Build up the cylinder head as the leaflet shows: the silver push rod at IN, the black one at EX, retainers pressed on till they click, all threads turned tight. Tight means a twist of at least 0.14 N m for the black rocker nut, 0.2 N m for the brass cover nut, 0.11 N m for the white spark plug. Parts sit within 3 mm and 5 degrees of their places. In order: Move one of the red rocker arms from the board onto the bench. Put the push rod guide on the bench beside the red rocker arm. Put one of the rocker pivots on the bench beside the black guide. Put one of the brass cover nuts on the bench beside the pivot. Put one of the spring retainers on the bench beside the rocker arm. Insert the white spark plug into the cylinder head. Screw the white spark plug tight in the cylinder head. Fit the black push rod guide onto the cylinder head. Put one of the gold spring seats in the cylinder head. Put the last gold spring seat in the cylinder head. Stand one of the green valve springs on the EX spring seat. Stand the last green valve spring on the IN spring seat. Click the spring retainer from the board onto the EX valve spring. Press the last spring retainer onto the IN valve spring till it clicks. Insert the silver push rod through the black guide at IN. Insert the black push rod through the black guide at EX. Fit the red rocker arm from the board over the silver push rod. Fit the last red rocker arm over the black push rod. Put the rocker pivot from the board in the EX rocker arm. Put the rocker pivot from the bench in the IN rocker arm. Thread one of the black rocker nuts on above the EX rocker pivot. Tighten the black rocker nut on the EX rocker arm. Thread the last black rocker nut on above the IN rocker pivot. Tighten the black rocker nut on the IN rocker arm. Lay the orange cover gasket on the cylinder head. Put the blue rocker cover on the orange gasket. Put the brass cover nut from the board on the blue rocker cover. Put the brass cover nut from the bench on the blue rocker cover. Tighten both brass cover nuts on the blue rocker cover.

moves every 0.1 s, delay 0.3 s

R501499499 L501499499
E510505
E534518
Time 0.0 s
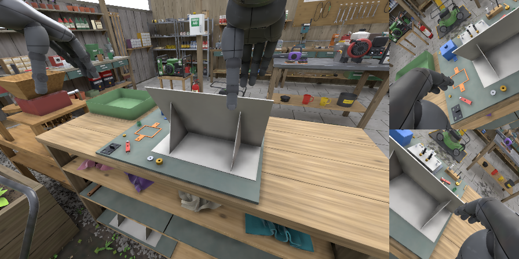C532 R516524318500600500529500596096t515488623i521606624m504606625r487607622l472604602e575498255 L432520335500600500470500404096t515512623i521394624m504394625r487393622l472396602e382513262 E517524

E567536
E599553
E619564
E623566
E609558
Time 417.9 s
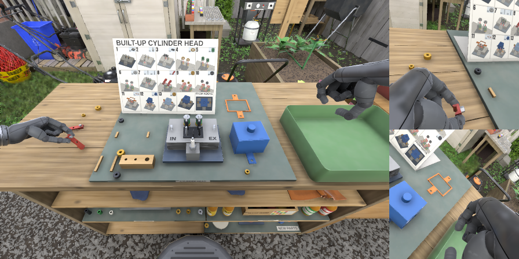C547 R581563324501600500474500597016t518525606i517568608m506543574r490540566l478539559e635544251 L389606337577563509511500401003t515465624i516440625m507455563r490458556l478459551e361556242 E500545

Re504510486 L497506501501490490500e503521462
L500506503502491490500e505526463
L501508502502493491500e506528465
hold
hold
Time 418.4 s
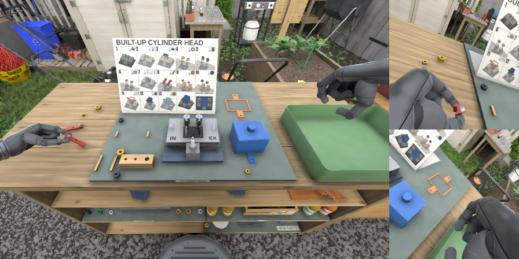C548 R581563324501600500474500597016t518525606i517568608m506543574r490540566l478539559e635543251 L388606337584547528531500405003t515465624i516440625m507455563r490458556l478459551e361561234 E500545

hold
hold
L501507505
L499500509503500499500
L500513504499500500500
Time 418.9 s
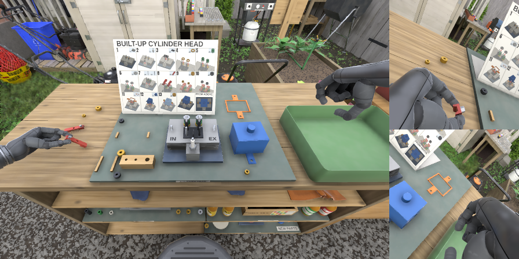C547 R581564324501600500474500597016t518525606i517568608m506543574r490540566l478539559e635543251 L388607337585543531534499406003t515465624i516440625m507455563r490458556l478459551e362564232 E500545

L499520501497500502500
L498524501496501504500
L495520501496501507500e501500484
L493520500495501510500
L491511502496501513500
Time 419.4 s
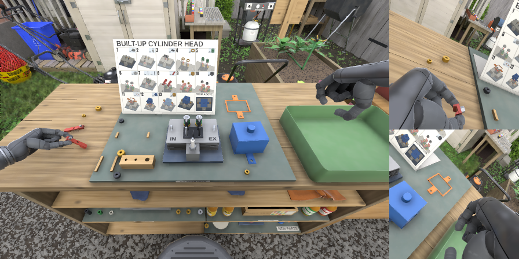C547 R580564324501600500474500597016t518525606i517568608m506543574r490540566l478539559e635543251 L388609337583546531535500406003t515465624i516440625m507455563r490458556l478459551e362564233 E500545

L492511501496500514500
L493512500495500514500
L494513500495500513500t503485495i502513496r500499500
L495513500495501512500
L496512500496501511500
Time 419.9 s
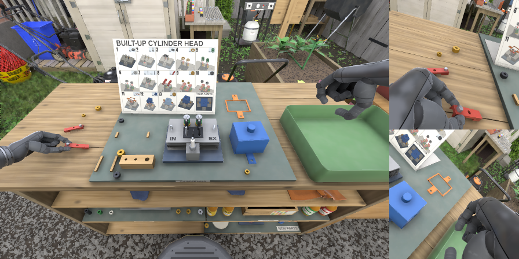C547 R581563324501600500474500597016t518525606i517568608m506543574r490540566l478539559e635543251 L384616335570567525534500406003t515465624i516440625m507455563r490458556l478459551e361559234 E500545

L497511501497500509500
L498508501498500506500
L498506501498500504500
hold
hold
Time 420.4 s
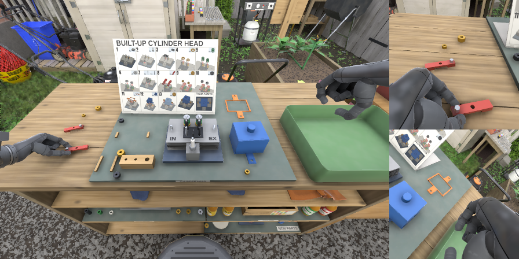C547 R581563324501600500474500597016t518525606i517568608m506543574r490540566l478539559e635543251 L382621335557579521534500406003t516465624i515439625m507455563r490457556l478459551e361557235 E500545

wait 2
L498503502t501489497i502510497
Lt500496499i500504499
Lt500501500i500499500
L498503501t500501500
Lt500502500i500498500
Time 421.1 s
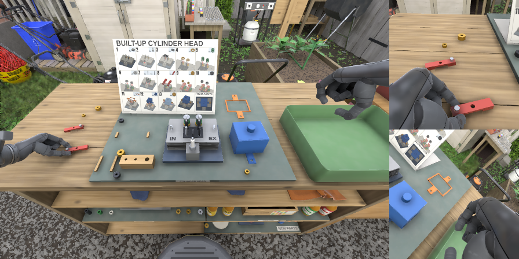C547 R580563324501600500474500597016t518525606i517568608m506543574r490540566l478539559e635543252 L382621335555581520534500406003t516465624i516439625m507455563r490457556l478459551e361557235 E500545

Lt500502500i500498500
Lt500507500i500494500m500500502r500501501l500501501
Lt499514500i499486500m500500504r500501504l500501504
Lt499517500i499484500m500500506l500501503
Lt499515499i500486499m499500506r500501507l501501506
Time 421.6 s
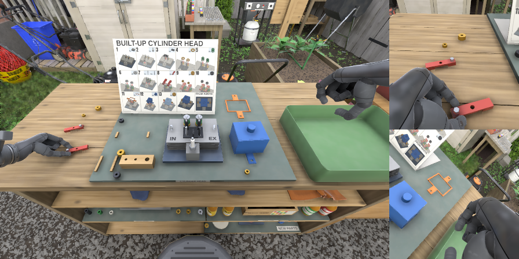C547 R580563324501600500474500597016t518525606i517568608m506543574r490540566l478539559e635543251 L382621335555581520534500406008t516469624i516436625m507455563r490458556l478459551e361557235 E500545

Lt499507499i500490499m499500505
Lt500499500i500496500m500501505r500501505l501501504
Lt500496501i500504501
hold
hold
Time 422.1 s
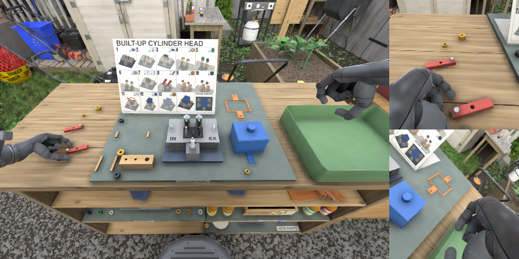C547 R581563324501600500474500597016t518525606i517568608m506543574r490540566l478539559e635543251 L382621335555581520534500406035t515486623i515418624m506455571r490459564l479461558e361557235 E500545

Lt500498500
Lt500491499i500508499m500500499r500500499l500500499
Lt500485497i501513498m500500497r500500497l500500497
L499502502t500484497i501515497l501500497
L499493502500500500500t499506501i499495501m500500502r500500501l500500501
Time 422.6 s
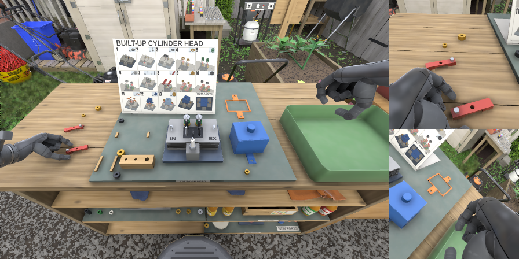C547 R581563324501600500474500597016t518525606i517568608m506543574r490540566l478539559e635543251 L382621335555581520534500406026t516481624i515424625m506456574r490460566l479461559e361557235 E500545

L500485502499500502500m500500502l500500502
R499500502 L502482502497501506500i499491502m500500502
L506484503495501512500r500500501l500500501
L510488506493501520500
L512492508491501526500
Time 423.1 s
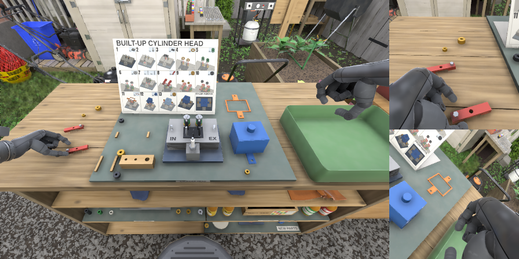C547 R581563324501600500474500597016t518525606i517568608m506543574r490540566l478539559e635543251 L383615335552584518534499406024t515480624i515425625m507456574r490460565l478461559e361556234 E500545

L512494508491501527500
L511495508491500526500
L508497506493500520500
L505499504496500513500
L501500503498500506500
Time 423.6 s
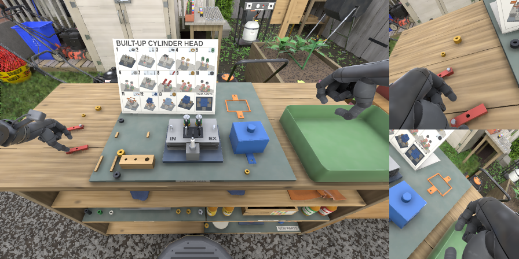C547 R581563324501600500474500597016t518525606i517568608m506543574r490540566l478539559e635543251 L388610337512599504533500406025t515481625i515425626m507457574r490460566l478461559e361555244 E500545

hold
hold
hold
hold
hold
Lt500501500i500498500m500500501
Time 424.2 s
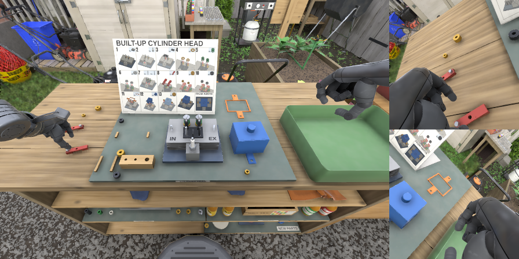C547 R580563324501600500474500597016t518525606i517568608m506543574r490540566l478539559e635543251 L389609337500600500533500406025t515481625i515425626m507457574r490460566l478461559e362555249 E500545

Lt500508501i502491501m499499512
Lt501516501i504484501m498487534
Lt501524500i507476499m499456547
Lt501519499i506479498m501443537
Lt500514498i505487498m502452515
Lt500508498m501479501
Lm500491499
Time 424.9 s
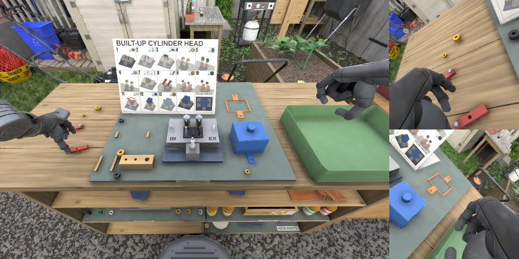C547 R580563324501600500474500597016t518525606i517568608m506543574r490540566l478539559e635543251 L389609337500600500533500406070t515502625i520403626m505430619r490460566l478461559e362555249 E500545

hold
hold
Lt500495502i500506501m500507500
Lt500489502i500511501m500512500
Lt500488501i500511500m500511500
